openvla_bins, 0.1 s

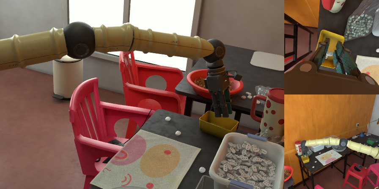R 302 61 1398, 21 94 27, -55 34 -77, 22. Camera 764, 7 -89 -45

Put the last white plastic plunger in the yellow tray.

129 128 128 128 128 128 33
